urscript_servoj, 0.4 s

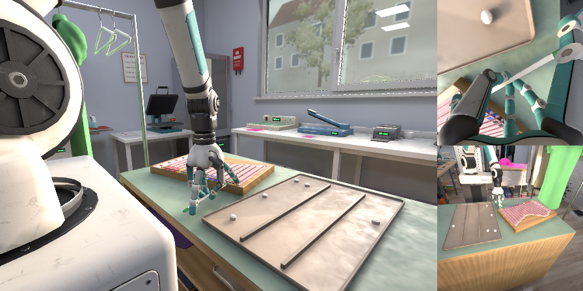R joints -31 26 123 -1 30 -74, 438 228 38, 3 0 -100, -28 96 0, 10, tips 0 -13 147, 105 -34 135, 8 11 147, -8 10 147, -106 -34 135. Torso joints 706. Base. Camera 100 -234 299, 62 75 -21, 77 -64 -2
servoj([-0.5465, 0.4488, 2.1427, -0.0205, 0.5206, -1.2902])
rq_move(239)
set_thumb([0.000, -0.013, 0.147])
set_index([0.105, -0.034, 0.135])
set_middle([0.008, 0.011, 0.147])
set_ring([-0.008, 0.010, 0.147])
set_little([-0.106, -0.034, 0.135])
set_torso([0.706])
set_base([0.000, 0.000, 0.0000])

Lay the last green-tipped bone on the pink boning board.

servoj([-0.5400, 0.4663, 2.1110, -0.0193, 0.5348, -1.2978])
rq_move(255)
set_thumb([0.000, -0.010, 0.145])
set_index([0.105, -0.035, 0.135])
set_middle([0.008, 0.009, 0.147])
set_ring([-0.008, 0.008, 0.146])
set_base([0.000, 0.000, -0.0004])
